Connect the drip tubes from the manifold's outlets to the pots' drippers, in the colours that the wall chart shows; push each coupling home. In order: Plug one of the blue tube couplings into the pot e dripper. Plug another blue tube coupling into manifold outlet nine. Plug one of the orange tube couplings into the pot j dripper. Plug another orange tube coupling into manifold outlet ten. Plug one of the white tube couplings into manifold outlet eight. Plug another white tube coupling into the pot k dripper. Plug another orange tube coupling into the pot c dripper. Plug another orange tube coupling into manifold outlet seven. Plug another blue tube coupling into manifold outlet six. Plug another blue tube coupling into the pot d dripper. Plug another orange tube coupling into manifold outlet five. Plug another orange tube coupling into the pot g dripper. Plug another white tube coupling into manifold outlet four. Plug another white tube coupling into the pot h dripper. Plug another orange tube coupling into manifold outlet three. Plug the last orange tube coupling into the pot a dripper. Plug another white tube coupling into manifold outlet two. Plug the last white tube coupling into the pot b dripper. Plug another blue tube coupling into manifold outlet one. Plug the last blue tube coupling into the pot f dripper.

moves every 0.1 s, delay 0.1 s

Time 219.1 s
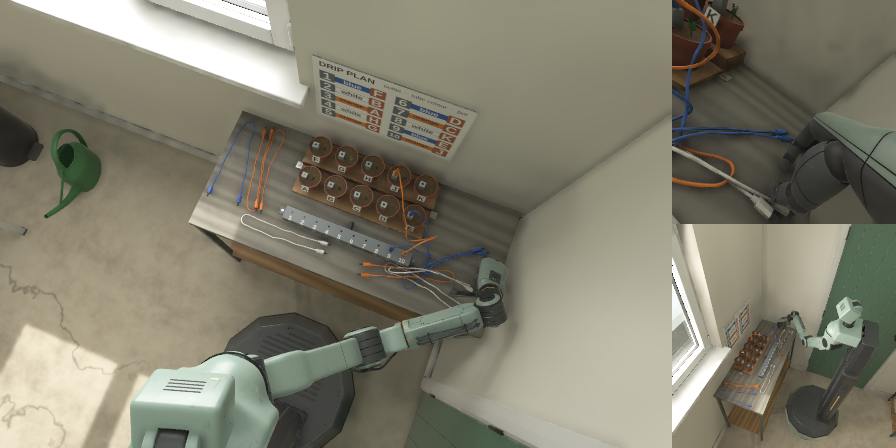C576 R610875303500600500545500589010t519536649i521576650m508552589r487548580e518826250

R504493497
R501488499
R500484497t501501500
R501481493
R503480489t502501500
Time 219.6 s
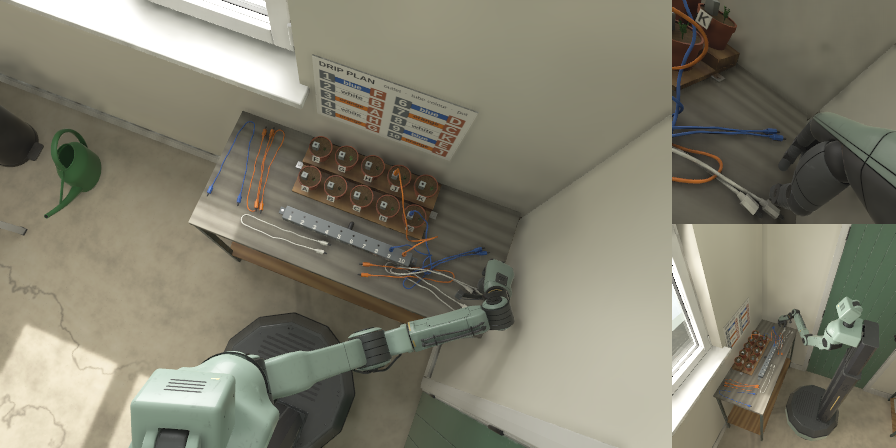C576 R612870301500600500545500589011t518535649i521576650m508552589r487548580e521824249

R504480486
R504483487
R502489491
R501494496
hold
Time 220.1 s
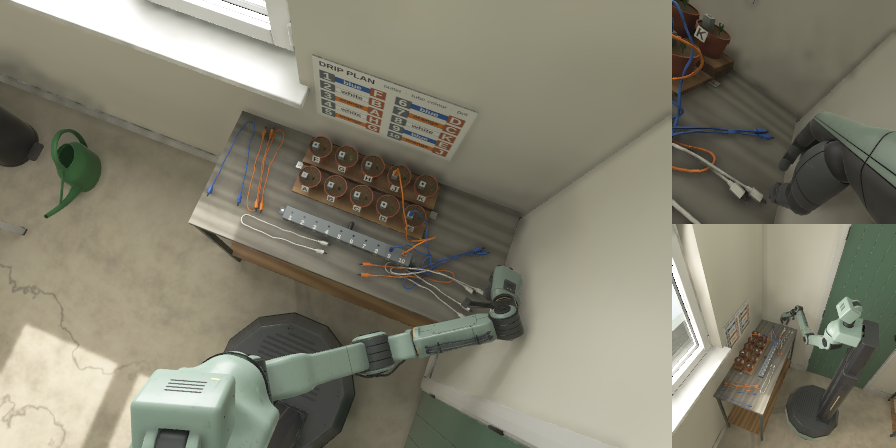C576 R614861295501600500545499589010t520535649i521576650m508552589r487548580e523822247

hold
hold
R492500504499500498500
R484500508497500496500
R480500509495501493500
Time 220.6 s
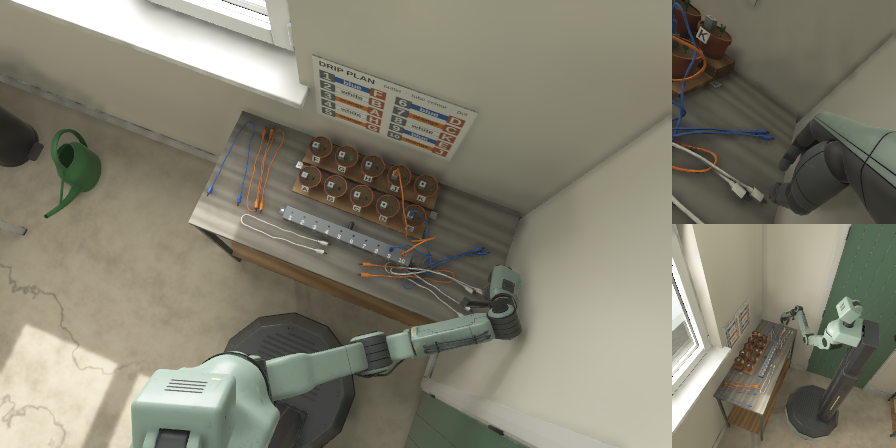C576 R611860296503600498545500589010t520535649i521576650m508552589r487548580e519825248

R482499507494503491500
R490500500494504490500
R498501495495504490500
R503501493496504493500
R506500493497503495500
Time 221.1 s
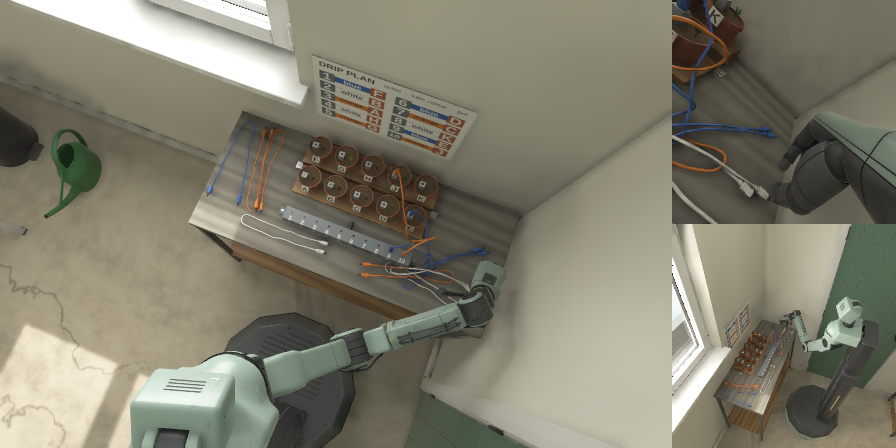C576 R607860296519597488550500586010t520535649i521576650m508552589r487548580e509833249

R505500495
R501500498
hold
hold
R501507500
R502514499
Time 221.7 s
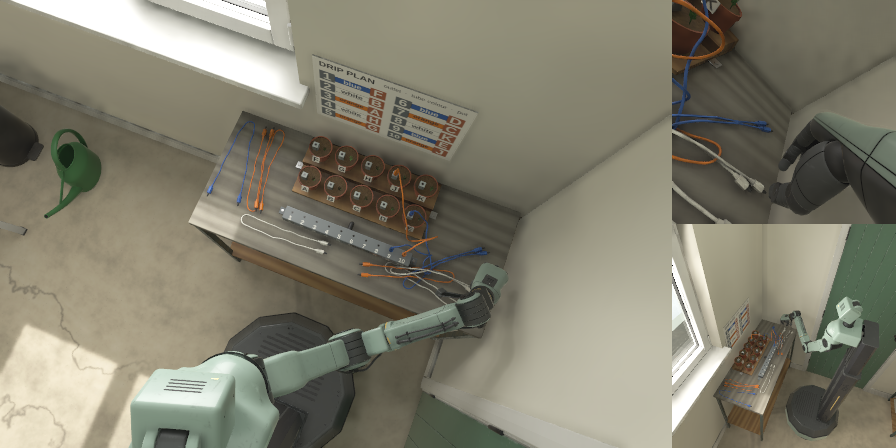C576 R609860294522597486552500585010t520535649i521576650m508552589r487548580e508834249

R504521497
R504524497
R503521498
R501516499501501499500
R500514500
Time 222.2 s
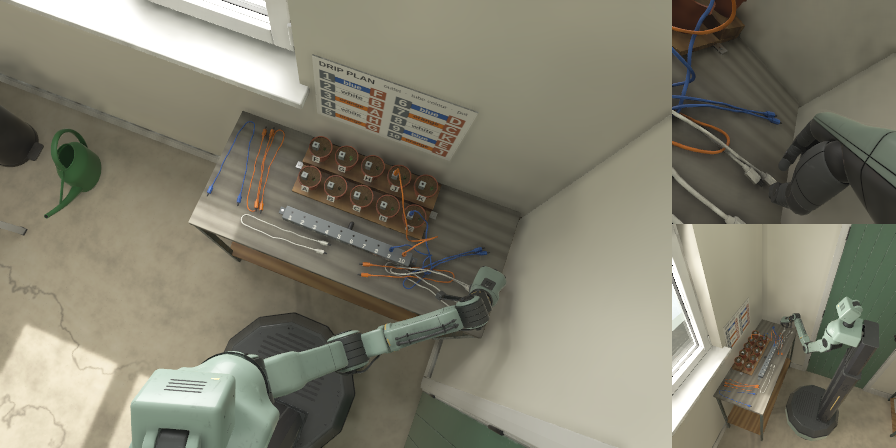C576 R611871293522597486552500585010t520535649i521576650m508552589r487548580e506835247

R499512500
R500508500
R500506500
R500504500
hold
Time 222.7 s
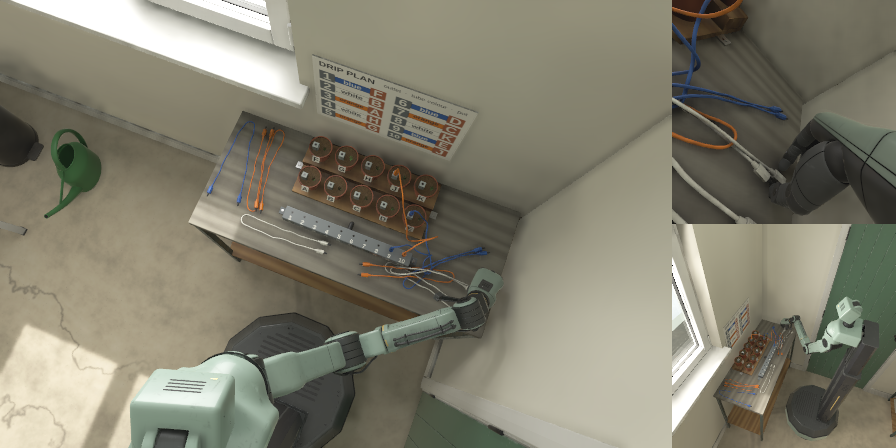C576 R610876293522597487553499585010t520535649i521576650m508552589r487548580e505836247

Rt500501500
Rt500504500i500497500
Rt500506500i500496500
Ri501495500
Rt501506500i501494500
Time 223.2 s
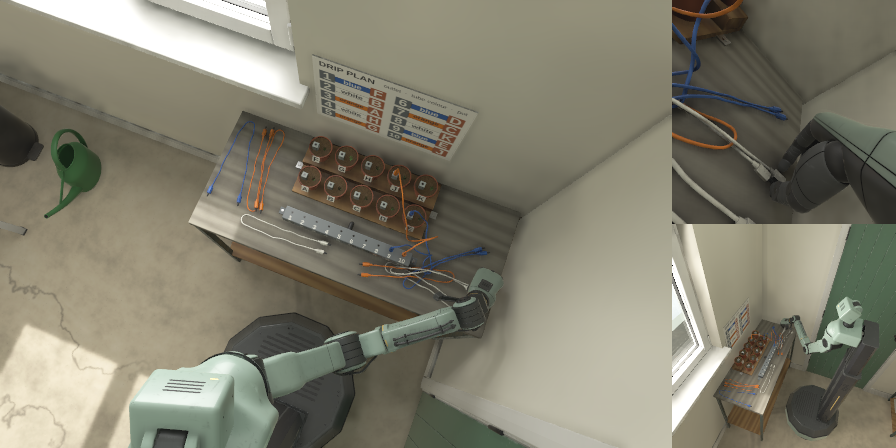C576 R611876293523597487553499585006t519538649i521575650m508552589r487548580e505836247

Rt501506500i501494500
Rt500505500i501493500
Rt500505499i501492499
Rt500502499i501495498
Rt501506498i502491497m500500498r500500498
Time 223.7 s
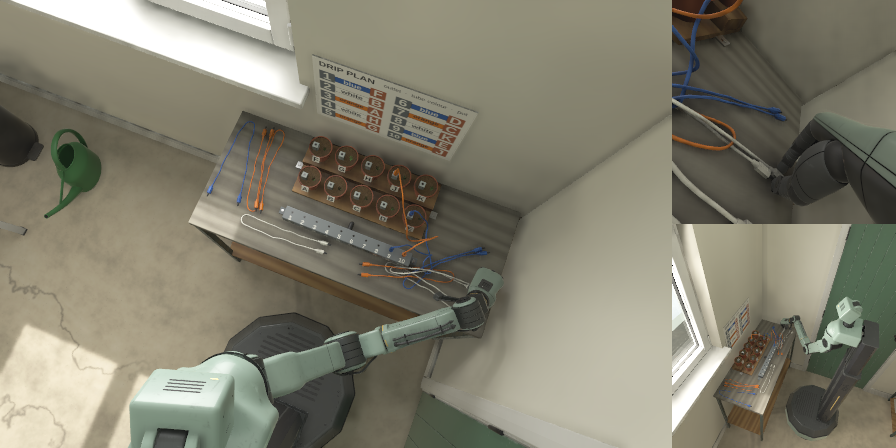C576 R611876293523597488553498585000t519544649i521572652m508552589r487548580e505836247

Rt501508497i502489496m500500496r500500496
R499502498
R498496499t501507498m500500496r500500496
R498488500m500500496r500500497
R498479501t501505498i501493498m500500496r500500497
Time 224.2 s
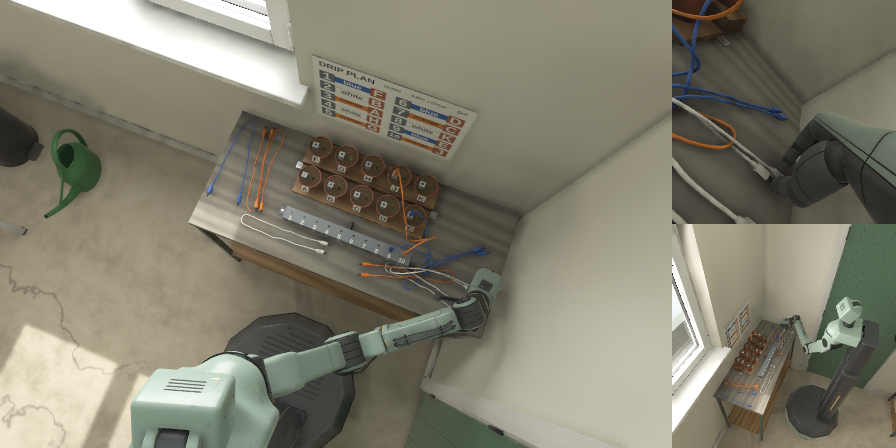C576 R610875293522597487553499585000t519544649i522570650m508553584r487549575e505836247

R497474502t501505499i501495499m500500496r500501497
R497473502m500500498
R497476502r500501499
R498482501t501506498m500500501
R499489501t501505499
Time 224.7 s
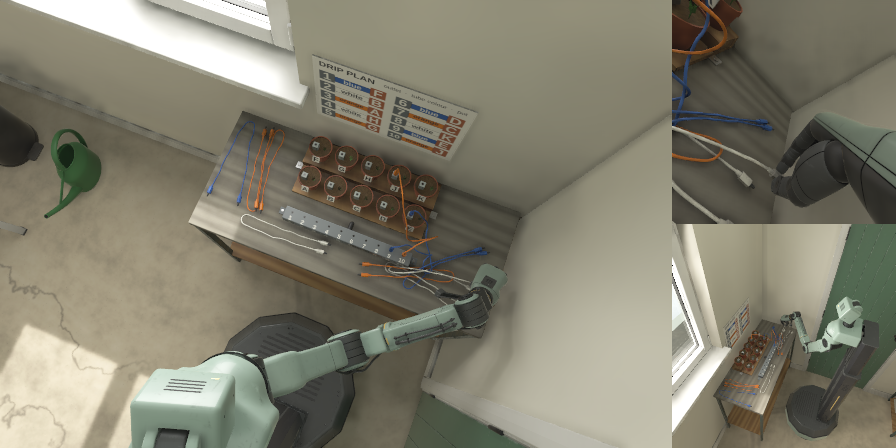C576 R609861294523597487553499585000t520544649i522570651m508553580r487550572e507835248

Rr500500501
R500499500
Rm500500501
hold
hold
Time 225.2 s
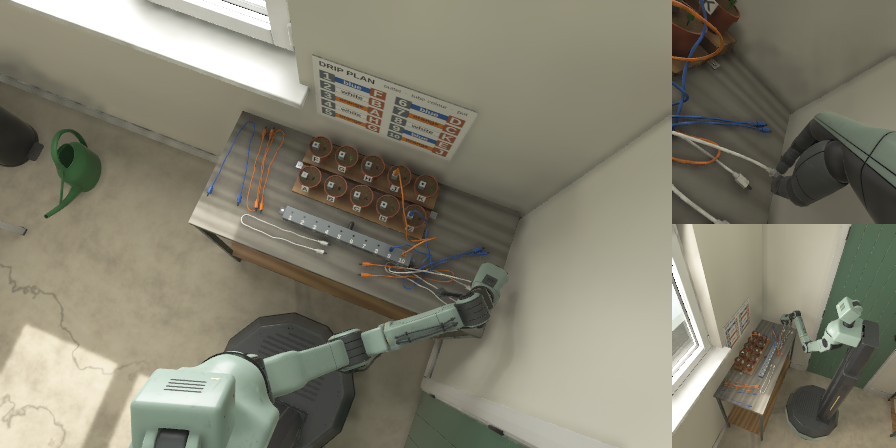C576 R609860294522597487553499585000t520544649i522570651m508553582r487550573e508834249

hold
hold
R499500504500496500500
R497500509500492500500
R496500514499489501500
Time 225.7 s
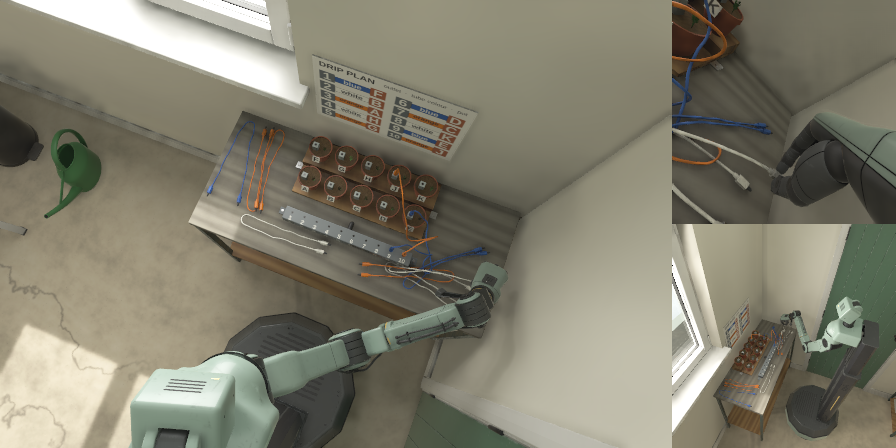C576 R608859295523597488549499587000t520544649i522570651m508553582r487550573e508834249

R495500517499486501500
R495500520500484501500
R494501522500482501500
R493502522500481501500t501507498m500500499
R493502522500482501500t502508498i501494498r500500499
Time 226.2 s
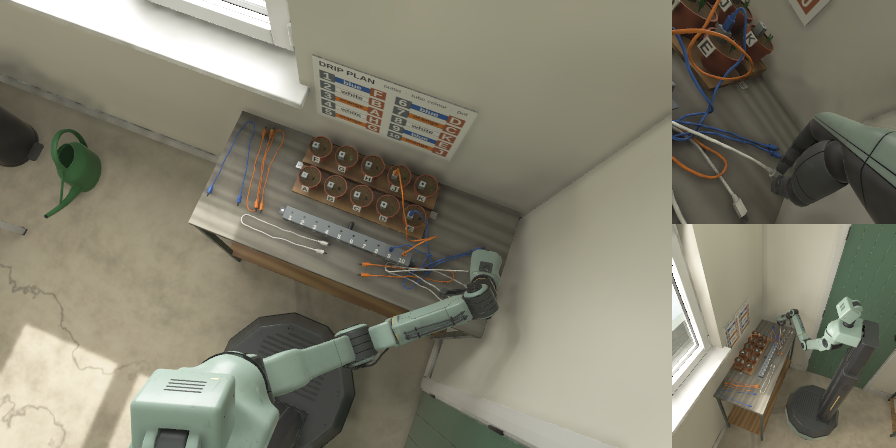C576 R605860306524597493521502598000t520544649i522570651m508553582r487550573e512830252

R492503522501482501500t502508497i501493498m500500497r500501498
R492504522501482501500t502509497i501492497r500501497
R492505521500482500500m500500497r500501497
R491505521500482500500m500501497
R490506521501482500500r500501498
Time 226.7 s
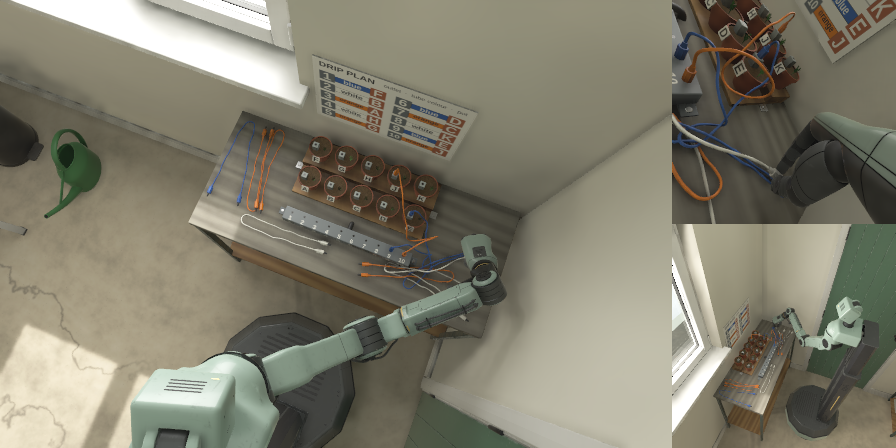C576 R601862319525597502486502599000t520544649i522570650m508553579r487551569e518824256

R491507520501482500500m500501498
R490508519501482500500
R490508519501482500500
R490509519501482500500
R490510517501484500500
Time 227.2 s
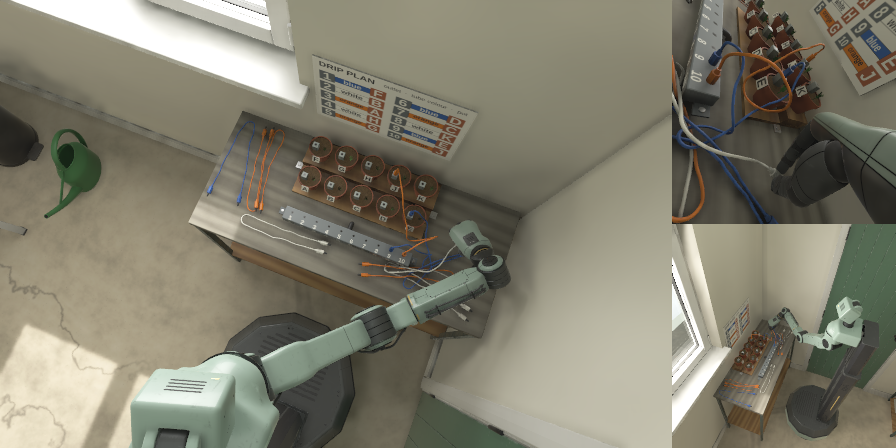C576 R596867330523597511453501588000t520544649i522570650m508554576r487552568e523816263

R492511513501488500500
R495512508500492500500
R497512504500496500500
R499512501500498500500t502507498i501493498
R500510500t501505499i500495499m500499501r500499501
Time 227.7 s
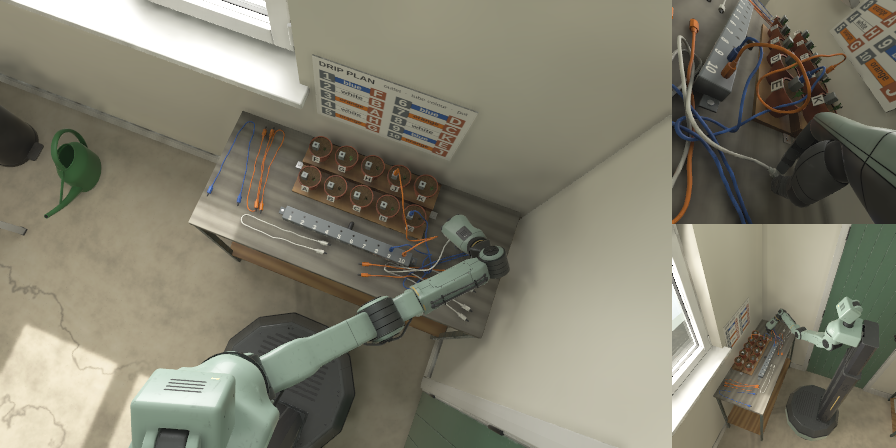C576 R592874335520597516438500579000t520544649i522570650m508554576r487552568e527809268

R500506500t501504499i500497499m500499502
R500503500t500501500i500499500m500500501
Rt500500499i501500500m500501499r500501499
Rt500499500
Ri500501500
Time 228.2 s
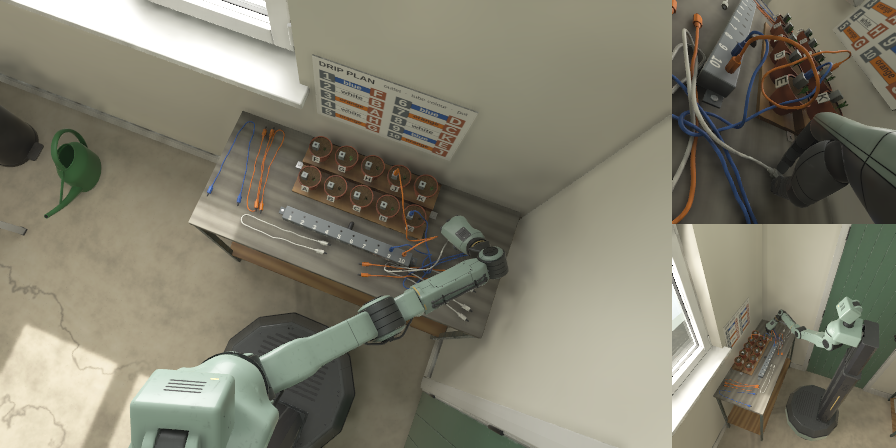C576 R593876335520597516438500578000t520543649i522571651m508554577r486551568e528808268

Rt500499500
Rt500497500i499504500
Rt500492499i499508499m500499503r500498504
Rt500491500i498511499m500499504r500497507
Rt500494500i498510499m500499509r500497508
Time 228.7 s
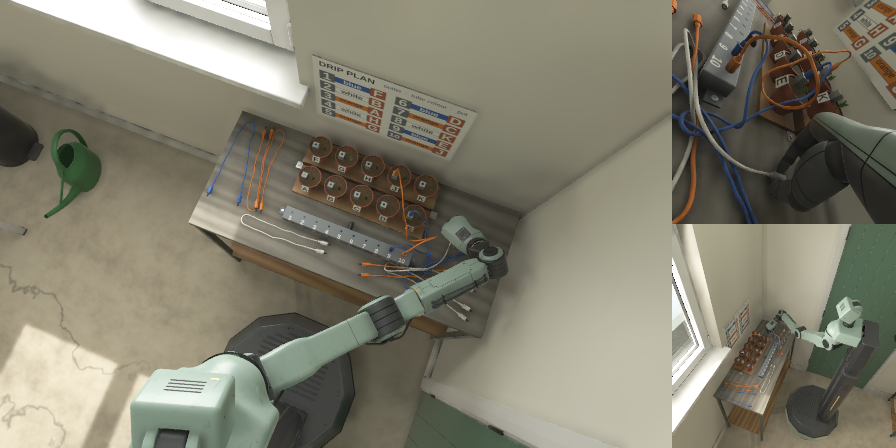C576 R593876335520597516438500578010t520536648i521577650m508553579r487550571e528808268

Rt500498500i499507500m500499505r500499507
Ri500502500m499499509r500500506
Ri500498501r500500504
hold
Ri500496500m500501501
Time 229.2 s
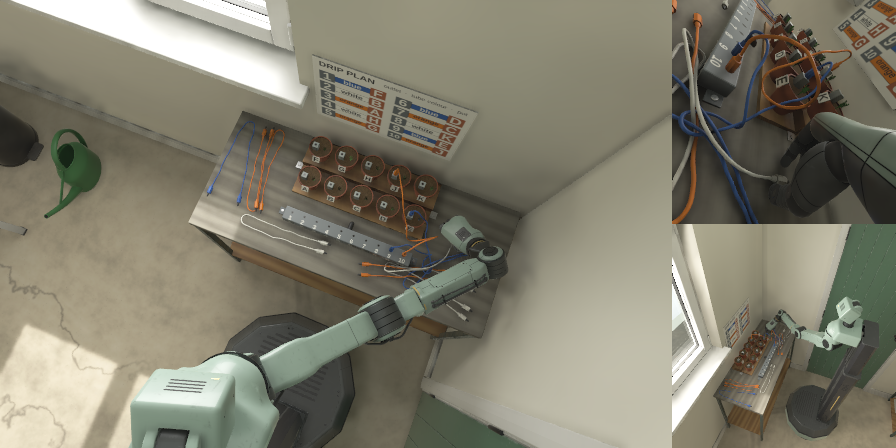C576 R593876335520597516438500578014t520534648i520583650m508552589r487548580e528808268

Rt500501500i500498499
Rt500505499i500494499m500501498r500500498
Rt501508499i501493499m500500496r500500496
Rt500505499i500495499
Rt500504499i500496499m500500496r500500496
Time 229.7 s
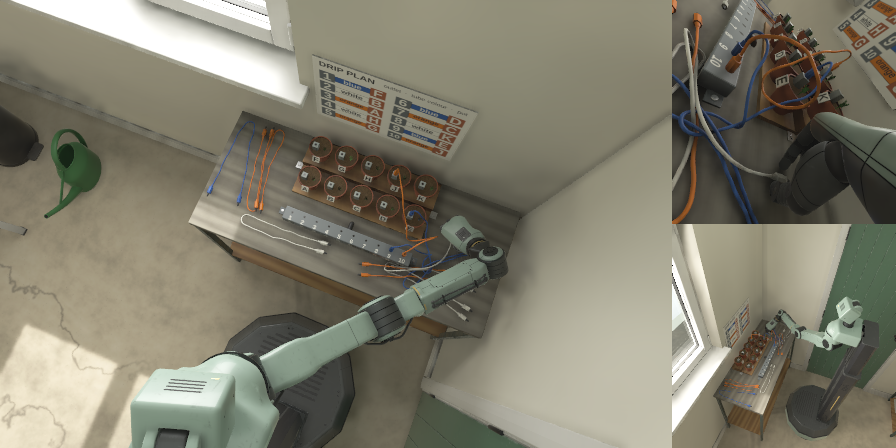C576 R593876335520597516438500578006t520539648i521576649m508552586r487548577e528808268

R499499500t499494501i499503501m500500503r500500503
R499494500m500499504
R500487500
R500477500m500501502
R500471500m500501501
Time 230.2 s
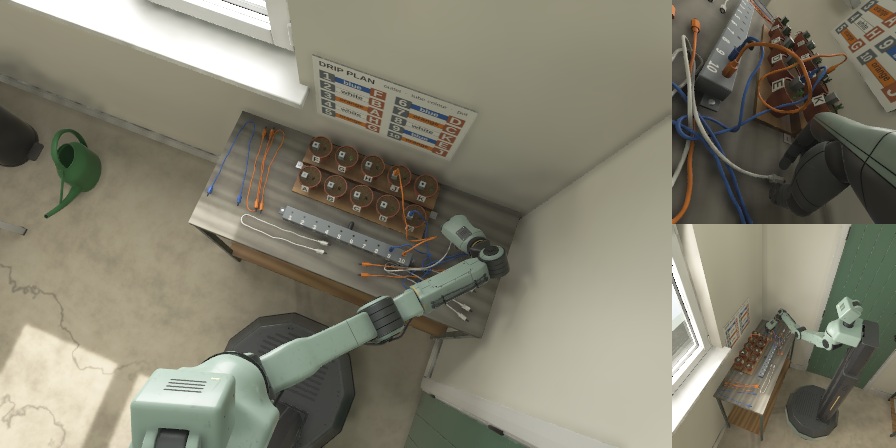C576 R592870335520597516438500578011t519535648i520579650m508552589r487548579e527809267

R500468500
R500468500500500500500
R500473501
R500481501
R500490500
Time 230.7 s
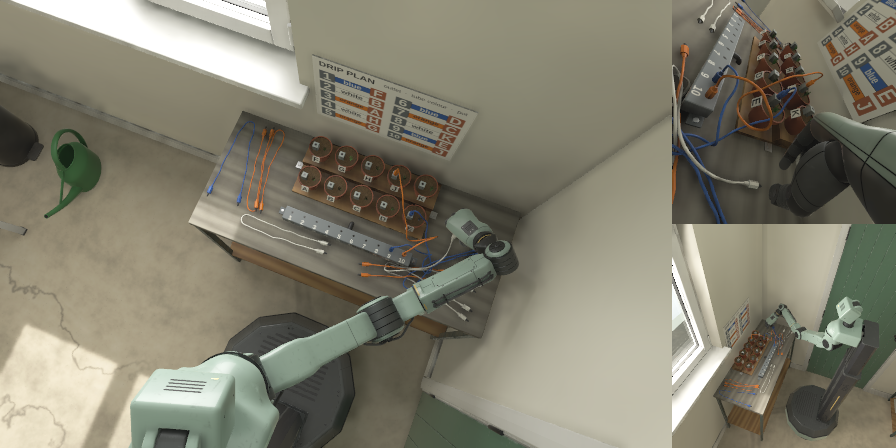C576 R592856336521597516438500578012t519534648i520579650m508552589r487548579e527809268

hold
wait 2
Rt500498501i500502501
Rt500489502i499513502
Rt500473502i499522502
Rt501465500i499535499
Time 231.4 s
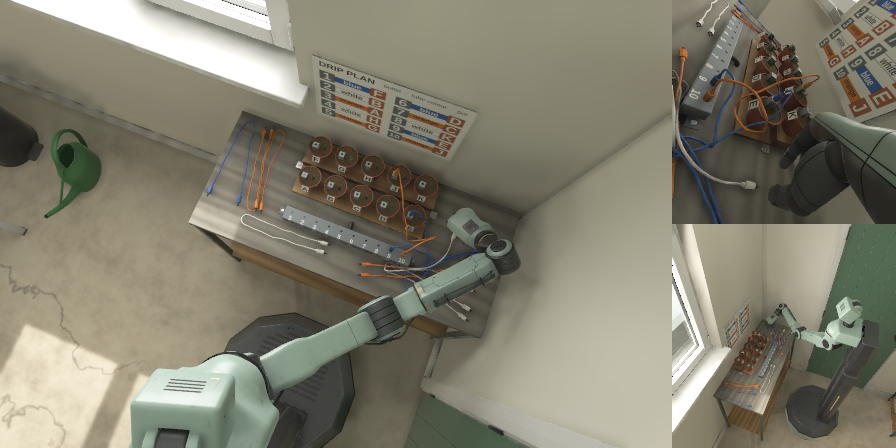C576 R592854335520597516438500578022t519528650i520587652m508552589r487548579e527809268

Rt501467498i500528498
Ri501521496
Rt500489497i501511497
Rt500495498
Ri500502500
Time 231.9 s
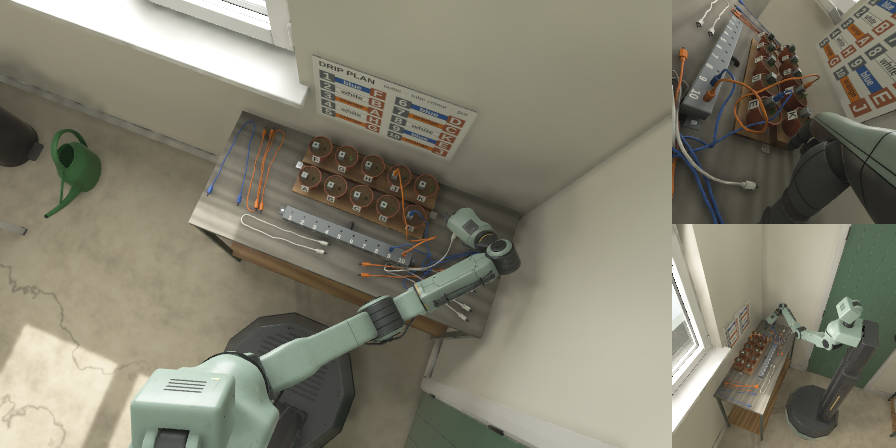C576 R592854335520597516438500578078t520490648i520622649m508552589r487548579e527809268

Ri500501500
Rt500499500
hold
hold
R500500501500503501500t500507502i500498501
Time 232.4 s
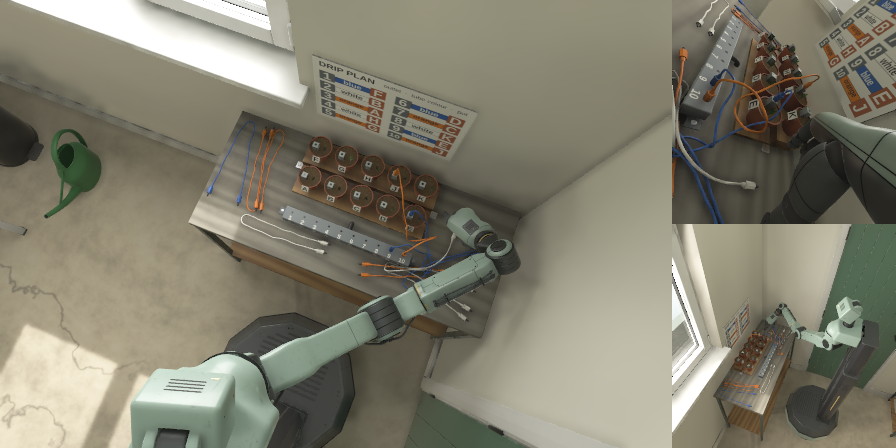C576 R592854335520597516438500578083t520487647i520625648m508552589r487548579e527809268

R501500501501507502500t500511501i500495501
R501501501501511502500t500513501i500492501
R501502501501513503500t500512500i500491501
R500502502501515503500t499511500i499490500
R501501502501517503500t500510499i500490500
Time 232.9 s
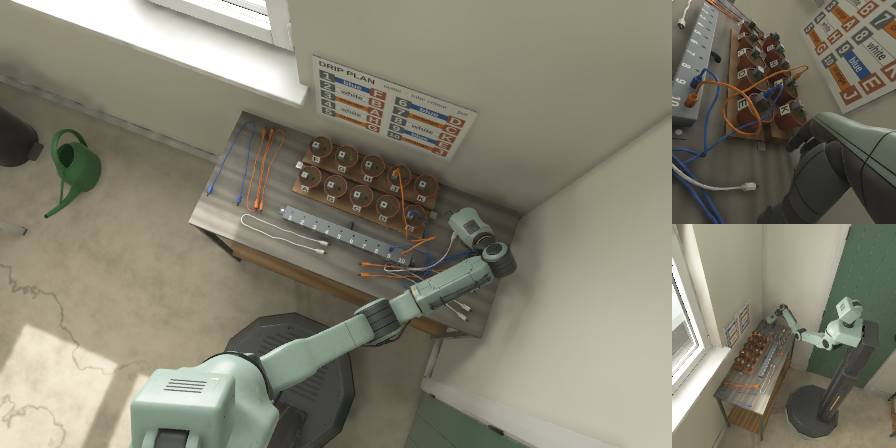C576 R593855336519597513456496590060t520504649i520613650m508552589r487548579e524813266

R501502501501517504500t500510495i500489500
R501502501502517504500t501511488i500490497
R501503501502517504500t502511482i500489491
R501503501501517503500t501506487i501490485
R501503501501517503500t501506491i502491484
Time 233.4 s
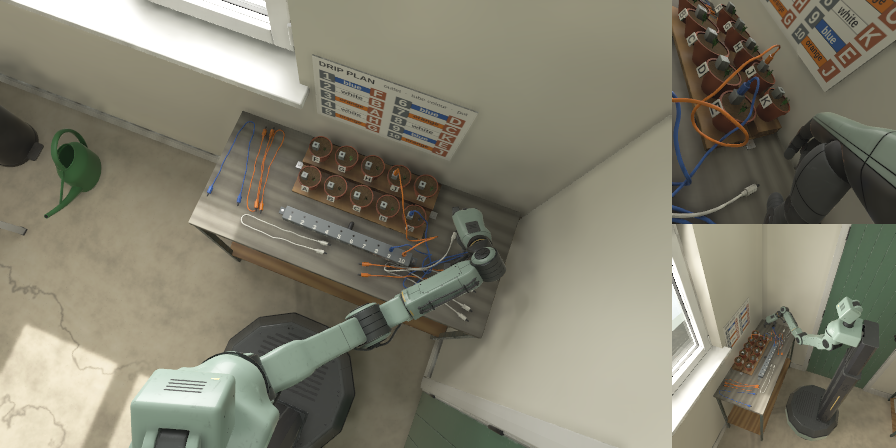C576 R593856336515598510485492599034t521521634i520596644m508552589r487548579e520819264

R500502501502517504500t501507497i502491490
R501502500502517504500t501510498i502491495
R501502500502517503500t500506499i501490499
R501502500502517503500t500505500i501495500
R500503500502517504500t500503500i500496500
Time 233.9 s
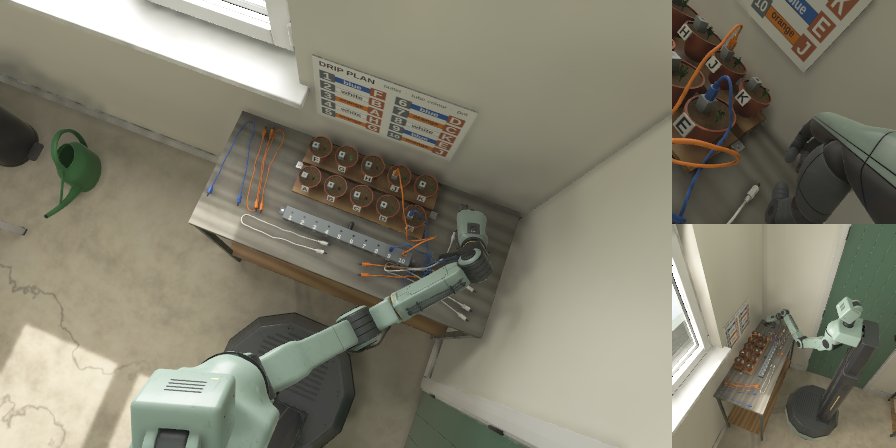C576 R594857337510599509522489597016t522531628i523580630m508552589r487548579e512826262

R500503500502517503500t500501500i500498500
R500503499502517503500t500501500
R500503499503517503500t500498500
R500503499503517503500t501501499i501497499m500500498r500500498
R500503499503516503500t501500500i500499500m500500501r500500501
